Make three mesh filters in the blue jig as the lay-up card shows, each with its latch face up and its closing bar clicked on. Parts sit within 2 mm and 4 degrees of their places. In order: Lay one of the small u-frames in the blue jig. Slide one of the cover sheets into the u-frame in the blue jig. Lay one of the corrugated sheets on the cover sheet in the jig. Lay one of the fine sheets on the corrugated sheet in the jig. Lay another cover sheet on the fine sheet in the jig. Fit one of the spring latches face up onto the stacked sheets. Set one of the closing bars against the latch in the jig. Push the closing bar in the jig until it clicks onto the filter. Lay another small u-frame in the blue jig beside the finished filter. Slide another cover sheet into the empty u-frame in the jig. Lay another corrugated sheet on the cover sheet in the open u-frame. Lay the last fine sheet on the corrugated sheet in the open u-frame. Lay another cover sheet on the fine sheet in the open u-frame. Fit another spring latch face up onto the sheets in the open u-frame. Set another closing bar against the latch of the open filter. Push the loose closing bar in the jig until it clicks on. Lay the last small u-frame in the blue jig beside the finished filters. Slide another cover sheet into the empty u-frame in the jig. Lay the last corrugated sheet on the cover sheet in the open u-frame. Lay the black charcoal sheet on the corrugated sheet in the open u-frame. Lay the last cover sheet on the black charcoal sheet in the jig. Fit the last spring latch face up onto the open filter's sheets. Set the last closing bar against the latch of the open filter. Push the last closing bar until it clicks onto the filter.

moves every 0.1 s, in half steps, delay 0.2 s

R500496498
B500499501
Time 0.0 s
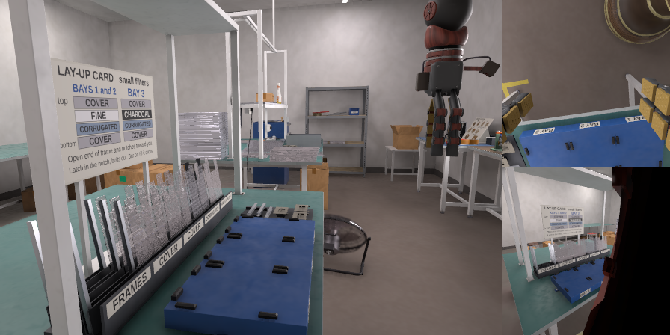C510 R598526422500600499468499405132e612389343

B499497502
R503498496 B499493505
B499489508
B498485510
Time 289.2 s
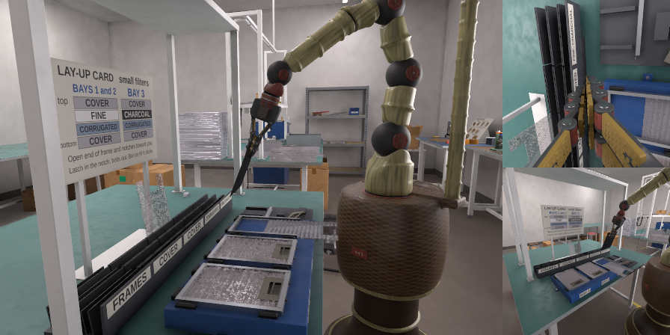C510 R505540527458590512588544481000e618421539

R565524431509504524500
R562524432509504524500
R564526433508504525500
R568530433506504527500
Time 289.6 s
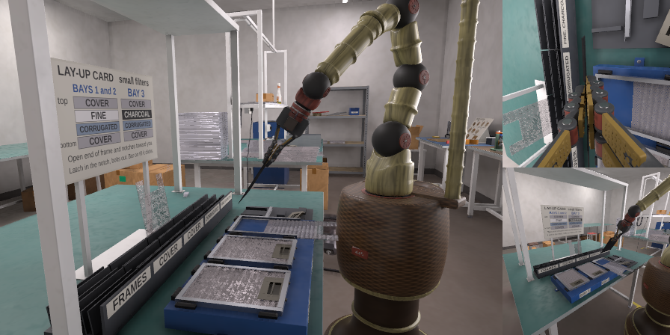C510 R519546512443579520578561484000e627424542

R572532440506502529500
R573534444506500529500
R575540446506500529500
R580546451506500529500
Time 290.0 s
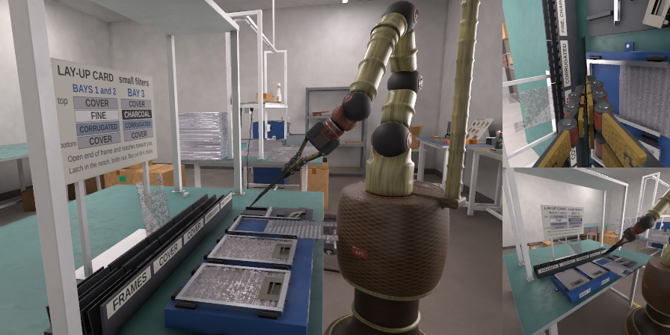C510 R532552500428565525564576487000e624431541

R585550456506498531500
R591554461506496531500
R592558467503494533500
R595562470503494533500
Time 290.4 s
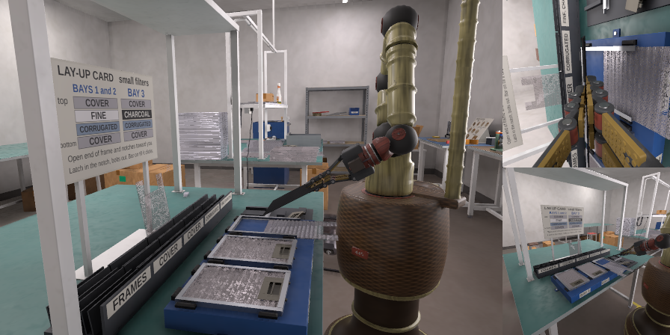C510 R553564488413542525542590493000e620440522

R597564472503494535500
R587562474504498531500
R569558482504500527500
R550554489505504523500
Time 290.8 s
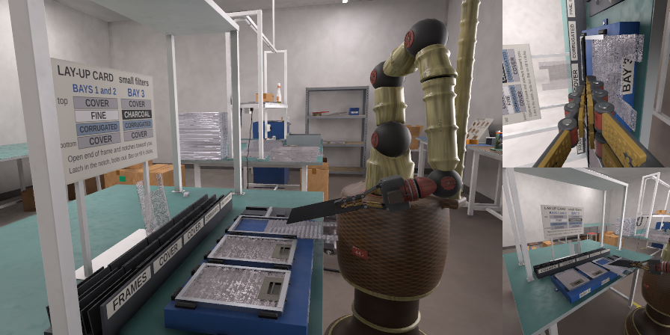C510 R572577481404519522518598496000e631460494

R535552493505508521500
R523546495504510517500
R514538498503508510500
R508522503501504506500
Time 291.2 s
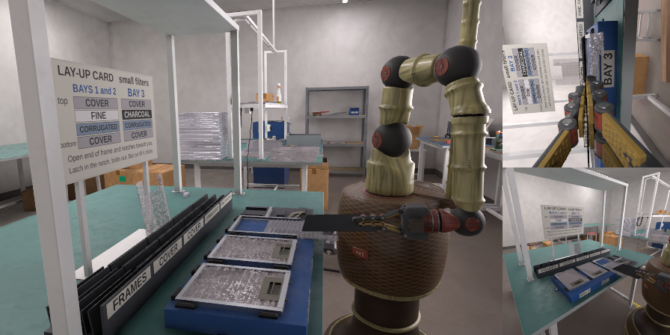C510 R579587478404503526503600499000e641480478

hold
hold
R500496502500502498500
R500498500
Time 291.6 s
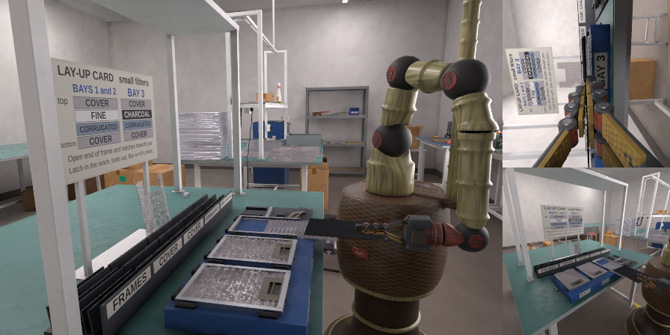C510 R580589479404502527501600499000e642485475

hold
hold
hold
R499496504
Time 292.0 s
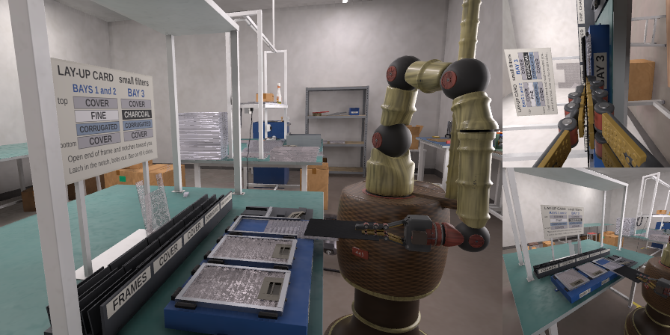C510 R580589478404502528502600500000e642484475

R497498506
hold
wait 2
R494500501500498500500
R488504502
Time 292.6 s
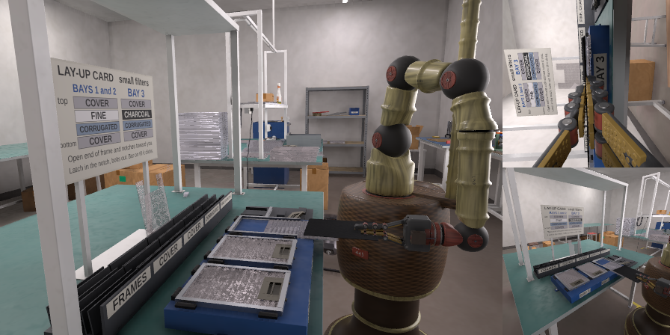C510 R579590479404502528502600500000e641485475

R483504504
R483502506
R485500506
R485498504
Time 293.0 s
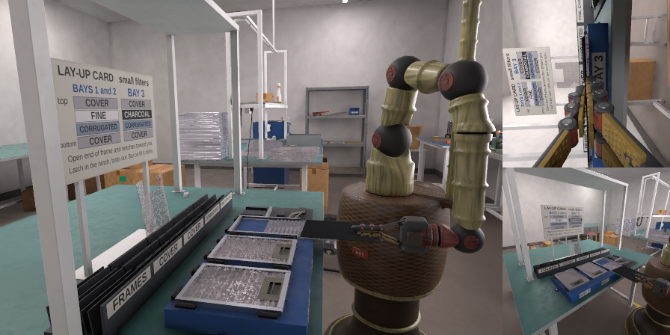C510 R576591479404502527502600500000e639486474

R488496500
R488496498
R486498500500498500500
R483498506
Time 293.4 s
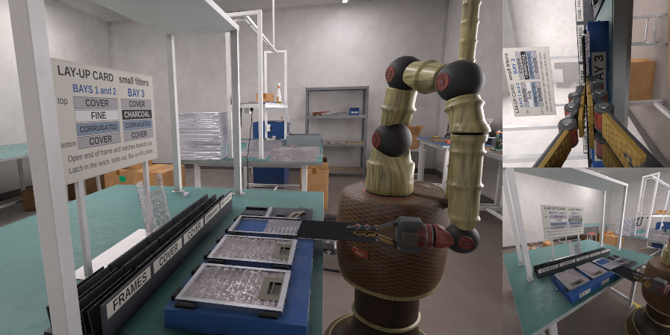C510 R573591479404502527502600500000e637486474

R478498513500494500500
R471498520500492500500
R462500525500492502500
R456500524500492502500
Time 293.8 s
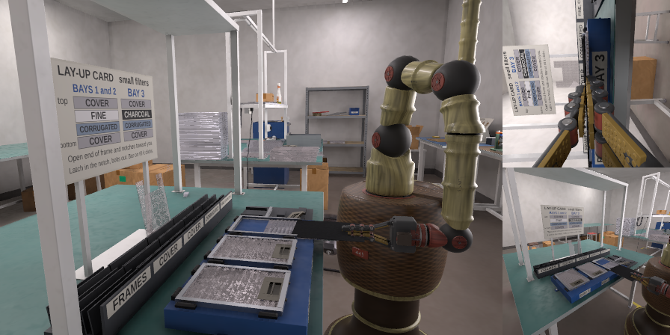C510 R568591481403502524502600500000e634485474

R452500521500494502500
R453498515
R458498512
R464498511
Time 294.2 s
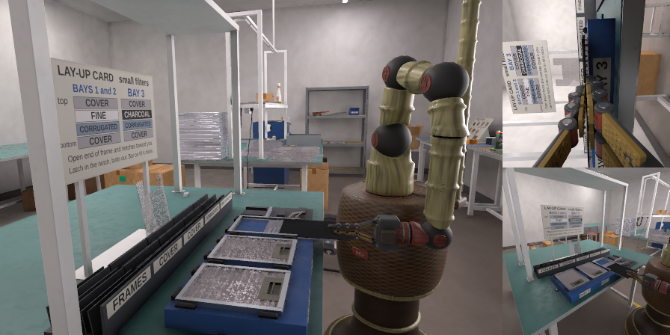C510 R559592485402500520500600500000e626487475

R475498508
R483496506
R491496505
hold
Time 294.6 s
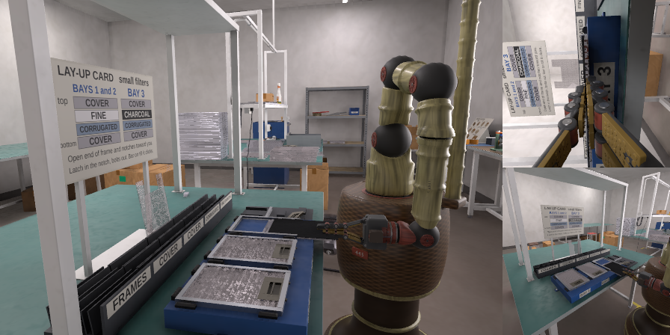C510 R553592486402500520500600500000e621487475

R500498502
hold
hold
R500498502500500500500
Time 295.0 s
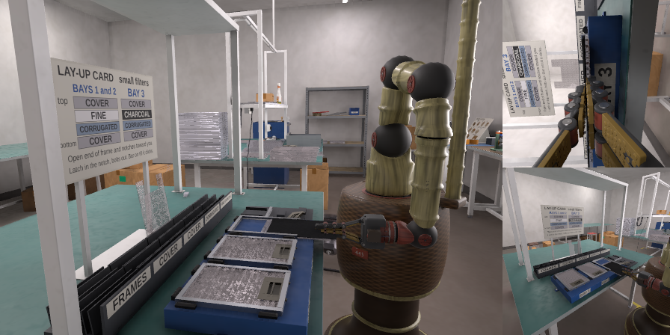C510 R552592486402500520500600500000e620487475

R502496502
R508494501
R510494501
R508494501
R504496501500500500510
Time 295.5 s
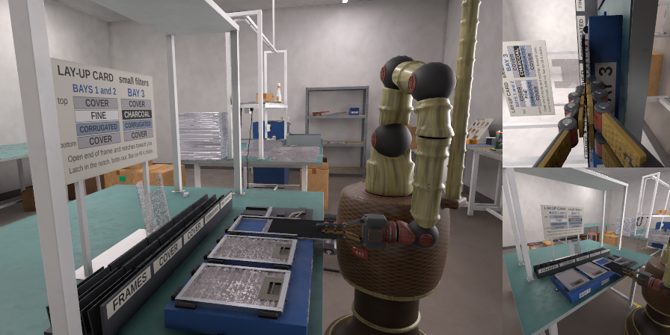C510 R554591486402500520500600500000e621486475

hold
R500498502
hold
hold
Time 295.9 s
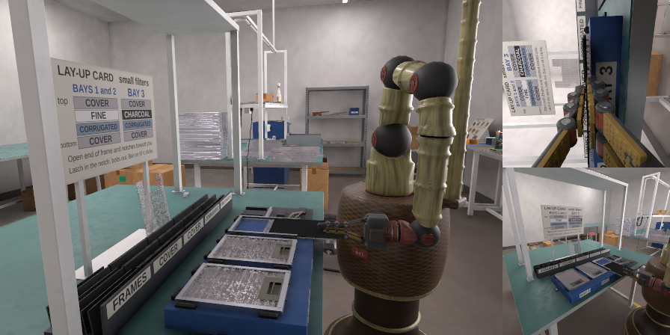C510 R554591486402500520500600500010e622486475

hold
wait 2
R504496503
R508496501
R512496500
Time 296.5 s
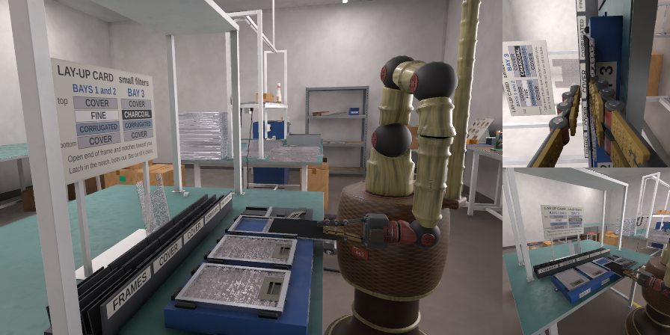C510 R554591486402500520500600501015e622486475

R512498500
R512498500
R512498500
hold
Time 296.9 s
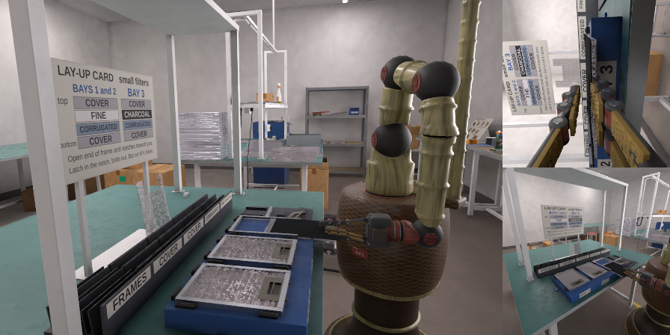C510 R556591485402500520500600501016e624486475

hold
hold
R518498499
R539498494
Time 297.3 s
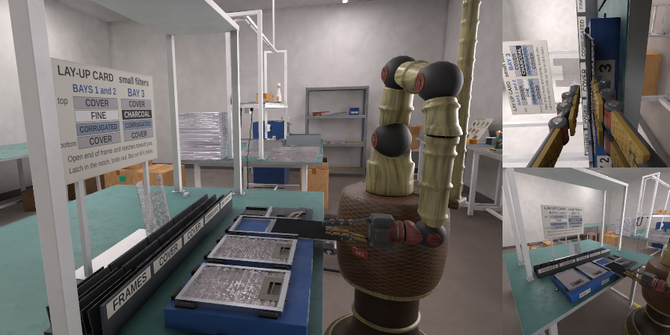C510 R557591485402500520500600500016e625486475

R562490489498500498500
R570476488497500493500
R550440493497502481500
R514404500494502471500
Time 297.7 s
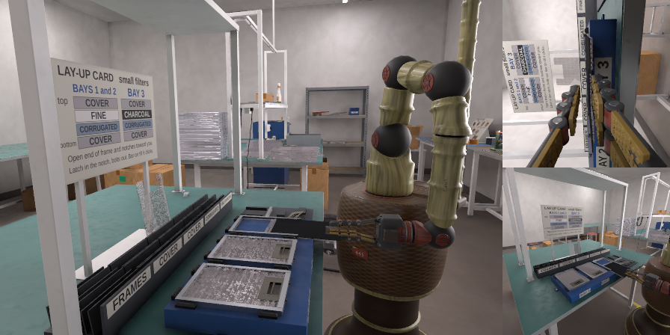C510 R569589483402502520502600500016e635483477

R467394507494504461500
R430406512494506459503
R407428513494508459500
R399444512495508463500
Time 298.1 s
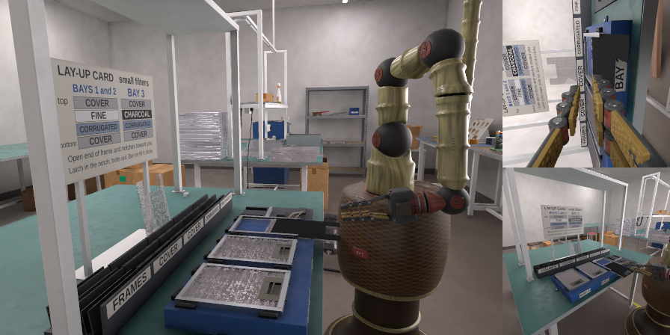C510 R564570483407529521529596495016e626451502

R397452511497506465505
R397452511497504465500
R395452513495504463506
R389452514493506463500
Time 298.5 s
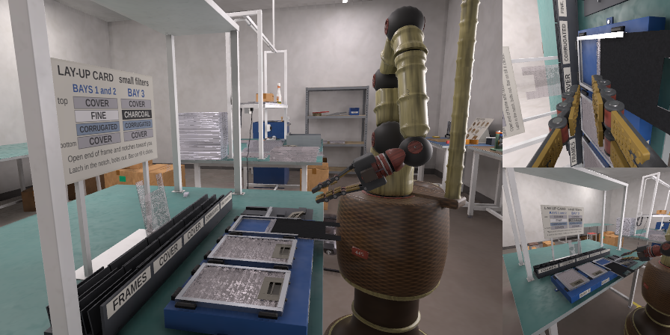C510 R543560485420555524554584490016e618436525

R383450511493504463507
R378450506493502463500
R374452504491502462500
R370454501489500462500
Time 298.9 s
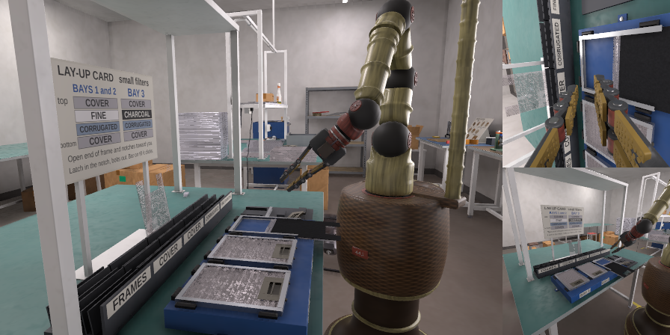C510 R522552487437574523573567485023e614428530

R371456497487498464500
R371458495487498466500
R374462494485496465500
R374468494485496467500
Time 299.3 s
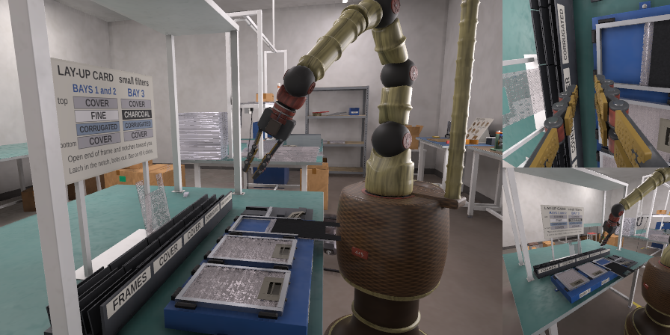C510 R491542487464592515590539479023e595427524

R373474496486496472500
R375484500489496476500
R378490502491498478500
R386498504494498483500
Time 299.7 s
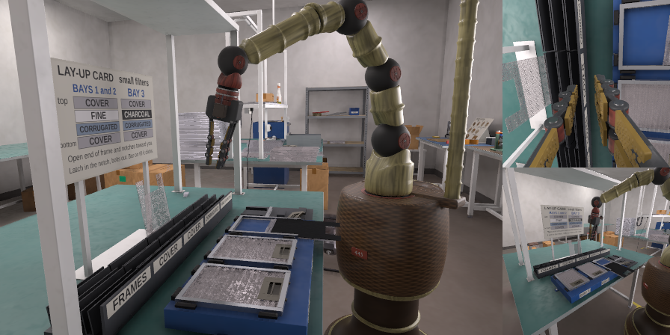C510 R464537486486599505597515479023e568437519

R392504504496498487500
R404508506497500492500
R414508508497500493500e397608487
R432508506499500496500
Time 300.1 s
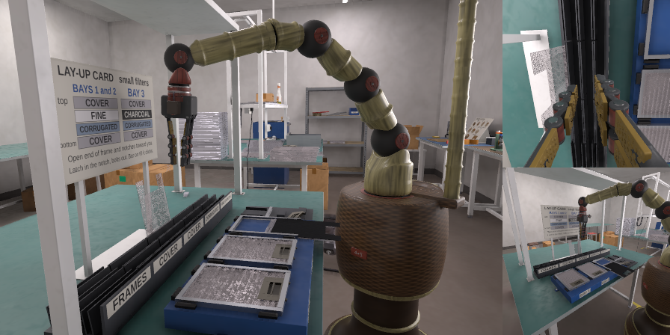C510 R442538487497600501598503479023e543457517

R453506503500500498500
R478504501
R494498499500500500500
hold
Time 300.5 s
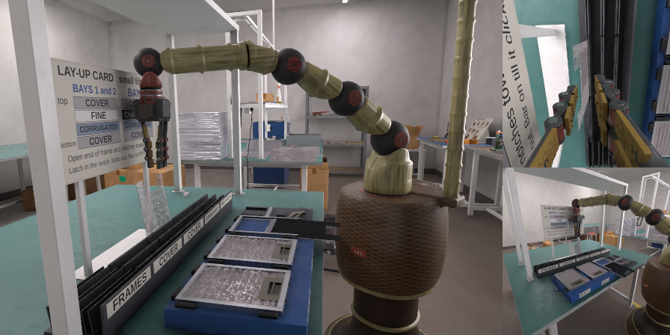C510 R429540489502600499598498479023e530472516

hold
hold
hold
hold
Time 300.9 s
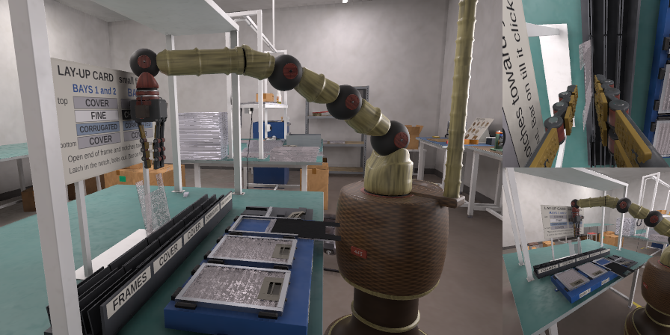C510 R428540489502600499598498479023e529473516

R508498497
hold
R508496499
hold
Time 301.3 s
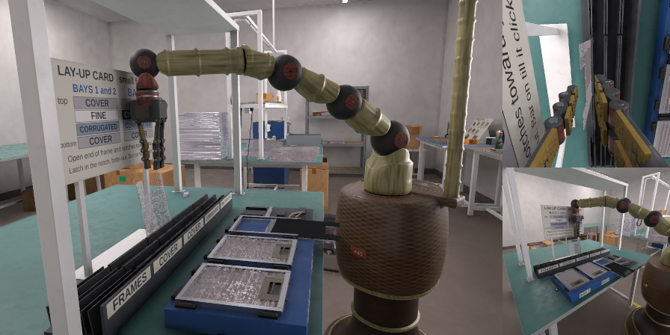C510 R428540488502600499598498479023e530473516

hold
R504510499
R503528494
R503548490
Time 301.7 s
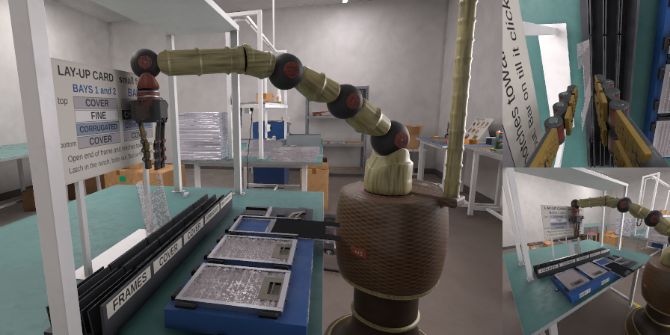C510 R429541488502600499598498479023e530472516

R501560490
R503564492
R505560497500502502477
R504542499
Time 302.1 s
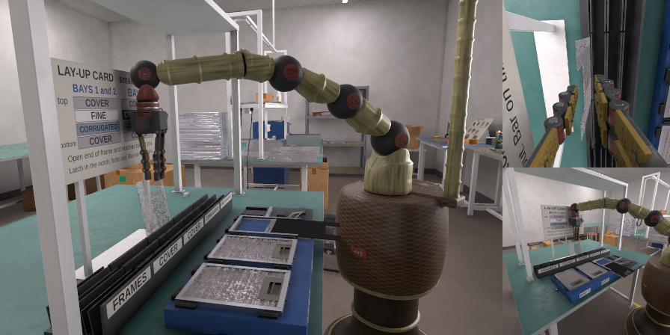C510 R428554486502600500598498479023e529475515

R504528501
R504512501
hold
R504496501
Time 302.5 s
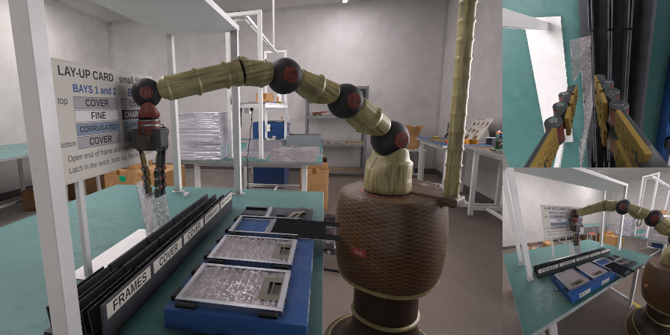C510 R428561486501600499598499479022e529476515

hold
hold
hold
hold
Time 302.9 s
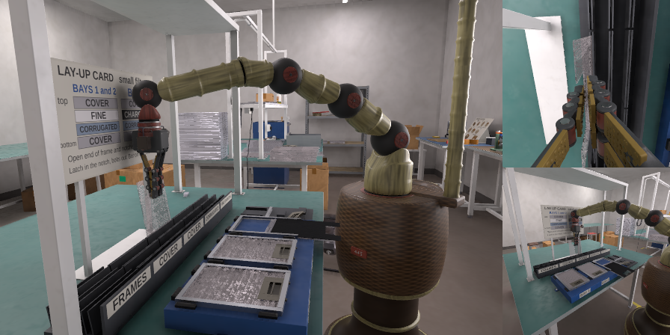C510 R429561486502600499598498479002e529476515

hold
R500486500502500502500
R500474500
R498464502
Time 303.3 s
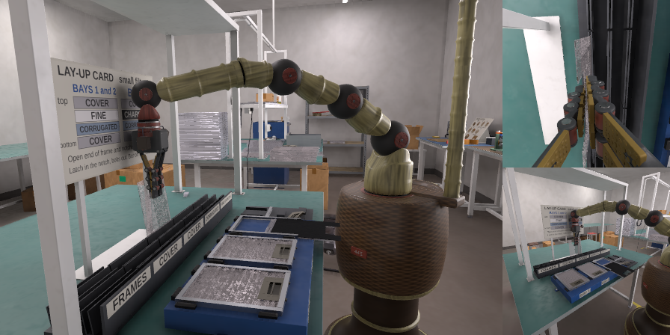C510 R429561486503600499598497479001e528478515

R498462502
R495450503
R495448505
R495434503
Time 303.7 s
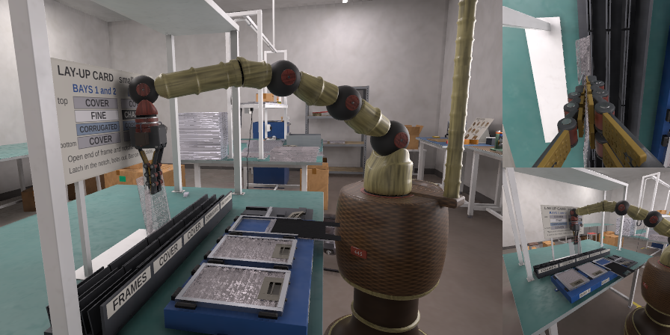C510 R428556486504600500598496479001e528478515

R498440502
R508438497501500506500
R529436492501500504500
R554450490501500506500
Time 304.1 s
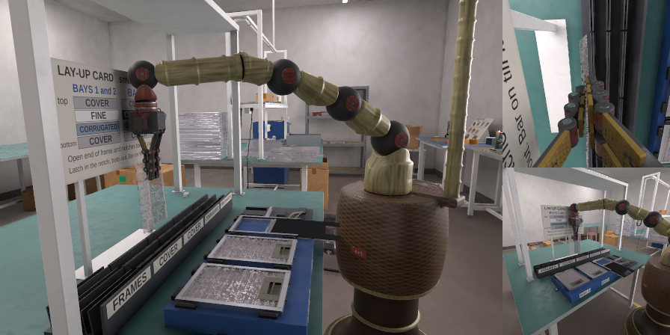C510 R427544487501600500598499479000e529474515

R571472486501500508500
R583488484503500508500
R596490480503500508500
R606492479503500510500
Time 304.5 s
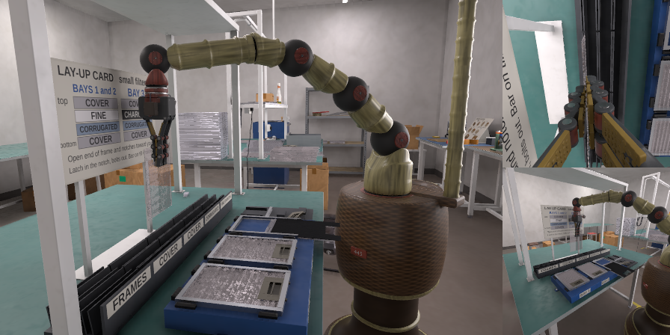C510 R438537484496600500598504479000e544455515

R618494479504500515500
R626496482506500517500
R629506491509502524500
R627516500512502528500
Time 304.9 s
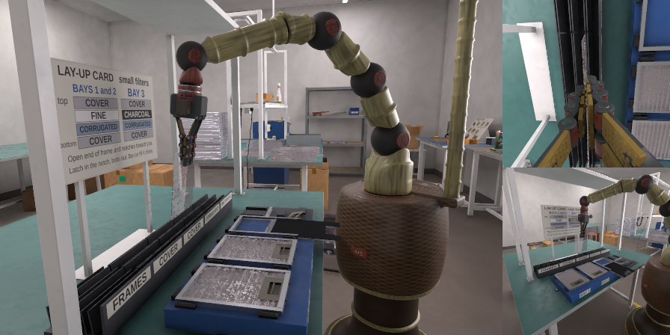C510 R464537479484599504596517479000e568437517

R626524508513502532500
R626526510513504534500
R625530514513504536500
R623530514513504536500
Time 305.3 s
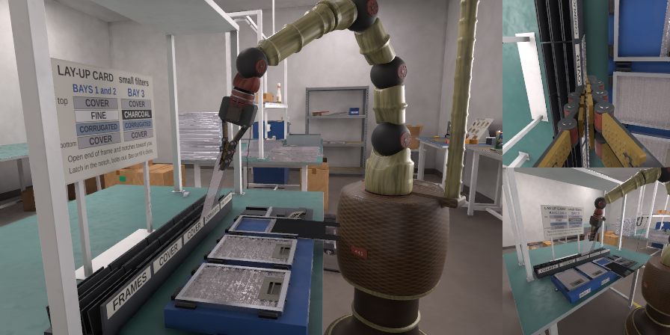C510 R487541479464592512590538480000e595427522

R621532514513504536500
R620534511513504536500
R618540509511502536500
R616544509509502538500
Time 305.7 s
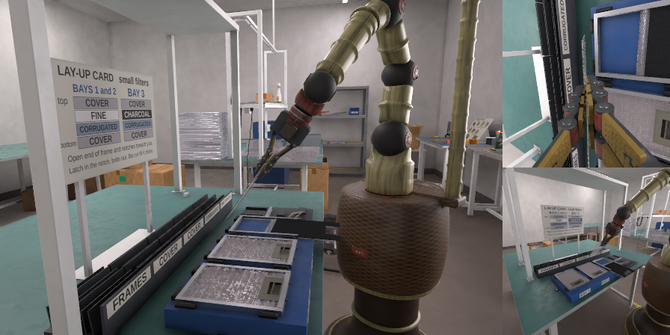C510 R514548481440577522576563484000e612428526

R614548507509500538500
R613552502507498537500
R609558500505496537500
R609562498505496537500
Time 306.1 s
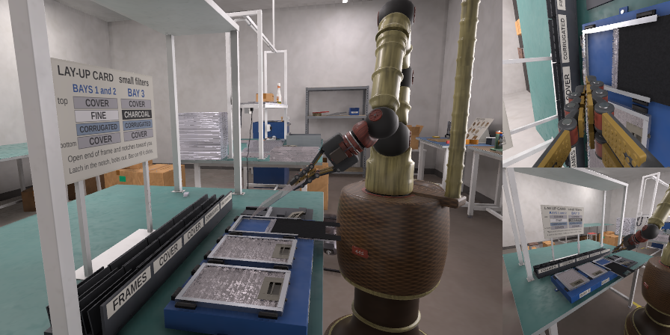C510 R542559482419552526551585490000e617436519

R607564498505496535500
R604564497505496535500
R589560497504496531500
R573556497504500527500
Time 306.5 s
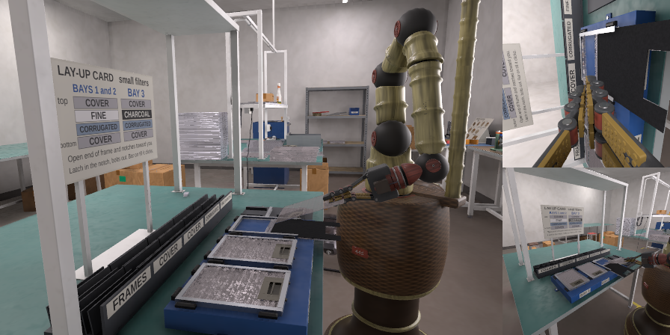C510 R565572480406527523526596495000e627453495

R555554498505504523500
R539552498503508521500
R527546498504508517500
R516536498502508512500
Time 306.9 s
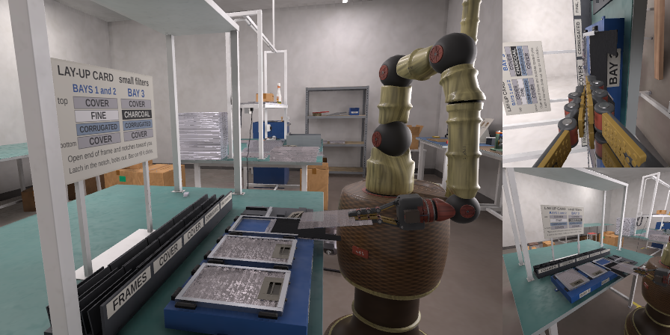C510 R577582479403509523509600498000e640475478

R508520501501506506500
R504506503
hold
R500498502500500500500
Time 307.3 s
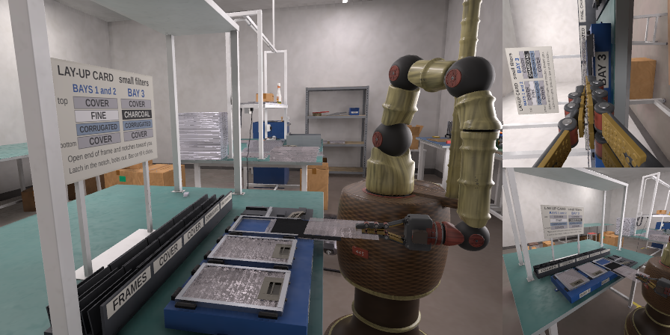C510 R580589478404501527501600500000e643484472

hold
hold
R497500504500498500500
R491506507500496500500
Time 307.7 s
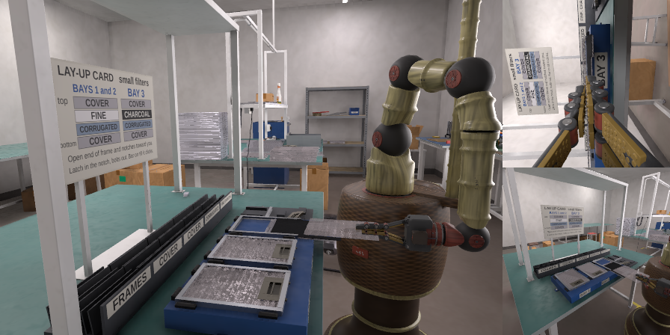C510 R580589478404501527501600500000e643484472

R487506506500496500500
R483504506
R483500506
R485498506
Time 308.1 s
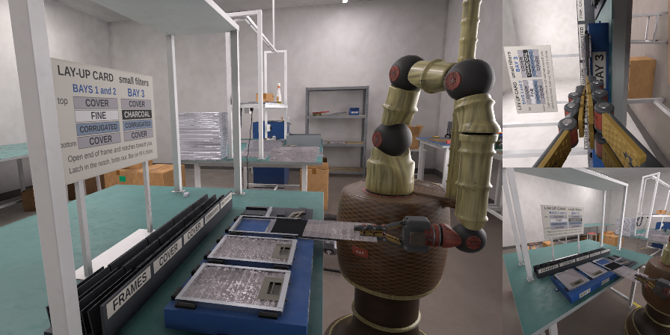C510 R577591479403501525501600500000e642485472

R488498502
R488498498
R486498500500498500500
R485498504
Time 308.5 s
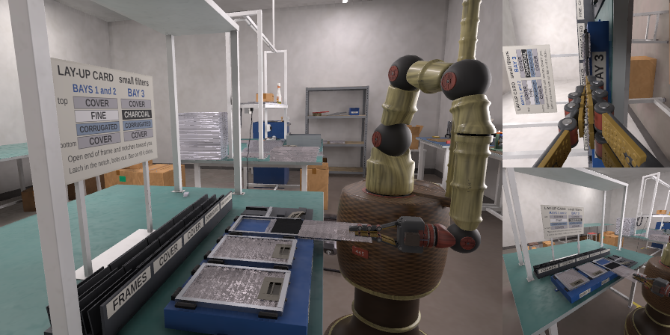C510 R575591479403501525501600500000e639486471

R480498513500494500500
R471498518500492500500
R462498523500492500500
R456500524500494502500
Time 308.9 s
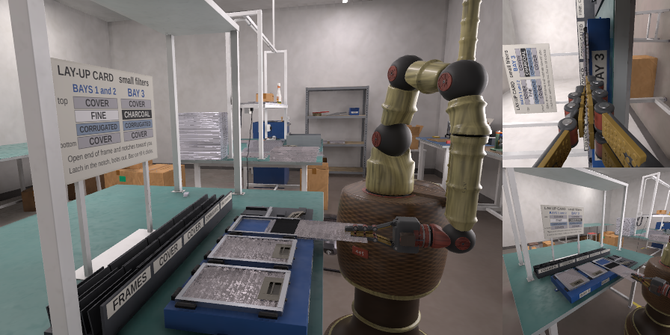C510 R571591480403501523501600500000e636486471

R452500521500494502500
R449498517
R452496513
R460496512
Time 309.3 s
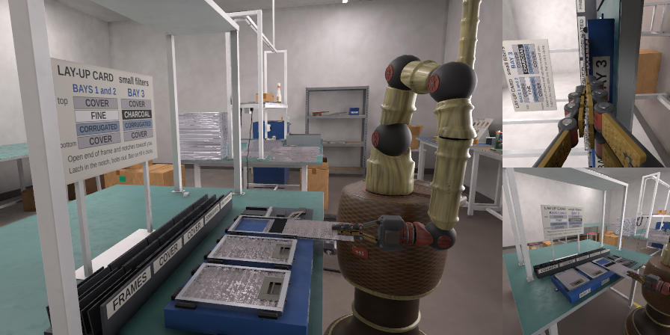C510 R561592484402500518500600500000e628487472

R472496510
R481498507
hold
R498498502
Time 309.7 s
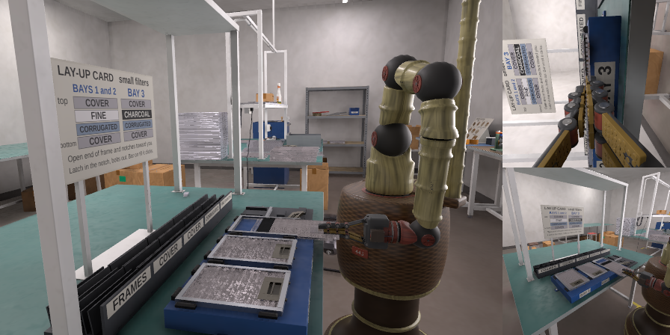C510 R553591486402500518500600500000e621487472

hold
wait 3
R497496504
R495496505
hold
